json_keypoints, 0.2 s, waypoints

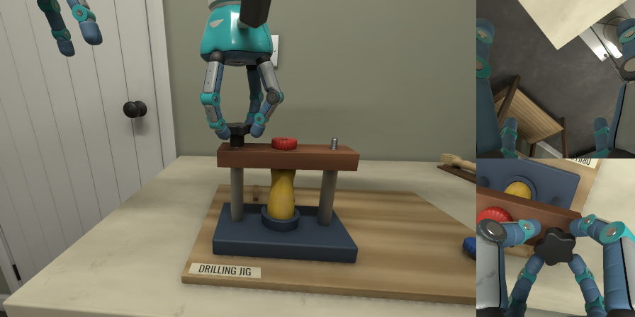R 446 -18 173, 0 -1 -100, 61 79 -1, 41, tips 0 -27 123, 26 0 123, 0 27 123, -26 0 123. L 407 196 270, 0 0 -100, 0 -100 0, 126, tips 0 73 123, 73 0 123, 0 -73 123, -73 0 123. Base. Camera 170 -5 215, 95 -5 -30, -5 -100 0
{"right": {"points": [446.1, -16.6, 293.3, 427.6, -41.6, 173.5, 464.5, 6.4, 173.1], "thumb": [0.0, -27.3, 122.7], "index": [26.0, 0.0, 123.4], "middle": [0.0, 26.6, 123.2], "ring": [-26.1, 0.0, 123.2]}, "left": {"points": [407.7, 196.1, 390.0, 407.4, 123.1, 270.0, 407.4, 269.2, 270.0], "thumb": [0.0, 72.7, 123.1], "index": [72.8, 0.0, 123.1], "middle": [0.0, -72.8, 123.1], "ring": [-72.8, 0.0, 123.1]}, "base": [0.0, 0.0, 0.000]}

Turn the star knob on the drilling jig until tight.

{"right": {"points": [445.9, -16.6, 294.3, 433.8, -41.5, 174.5, 458.1, 6.3, 174.1], "thumb": [0.0, -23.4, 123.7], "index": [20.1, 0.0, 123.4], "middle": [0.0, 23.2, 123.1], "ring": [-21.2, 0.0, 123.2]}, "left": {"points": [406.5, 196.1, 390.9, 406.4, 123.1, 270.9, 406.4, 269.2, 270.9]}, "base": [0.5, 0.0, 0.000]}
